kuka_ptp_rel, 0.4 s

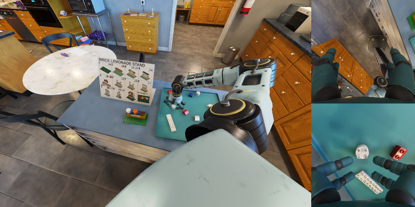R joints 46 88 -79 108 -102 60 0, 351 -435 42, 0 0 -100, -92 -39 0, 34, tips 19 -25 109, 19 25 110, -19 25 110, -19 -25 110. L joints 2 135 27 87 139 -113 108, 355 353 565, 0 0 -100, 0 -100 0, 112, tips 19 66 131, 19 -66 131, -19 -66 131, -19 66 131. Torso joints 805. Base. Head -41 52. Camera 109 -50 648, 46 -40 -79, -66 -75 0

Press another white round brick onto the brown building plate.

R: PTP_REL {A1 -0.81, A2 -1.15, A3 -0.58, A4 -1.37, A5 -0.35, A6 -1.69, A7 -0.18}
R: GRIP(27.6)
R: SET_thumb({thumb_x 0.0, thumb_y 2.3, thumb_z -0.8})
R: SET_index({index_x 0.0, index_y -3.9, index_z -1.4})
R: SET_middle({middle_x 0.0, middle_y -3.8, middle_z -1.6})
R: SET_ring({ring_x 0.0, ring_y 3.1, ring_z -1.4})
L: PTP_REL {A1 -0.06, A2 0.03, A3 0.01, A4 -0.05, A5 0.00, A6 0.02, A7 -0.03}
